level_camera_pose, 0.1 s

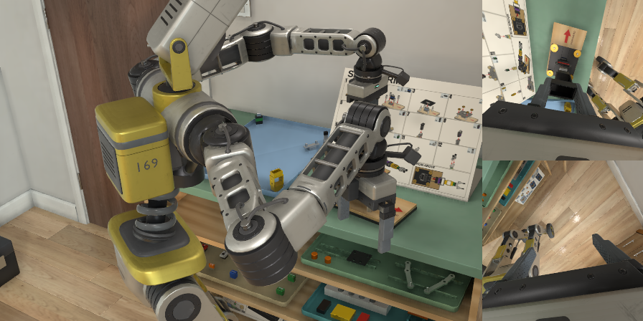R 182 627 912, 0 100 0, 44 0 -90, 110. L 274 643 1385, 0 100 0, -68 0 -74, 42. Base. Camera 876, -3 46 89, 100 6 0
R546657478500600500544500410110 L568661596500600500432500426042 B500500500

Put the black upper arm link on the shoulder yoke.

L568662596500600500432500426031
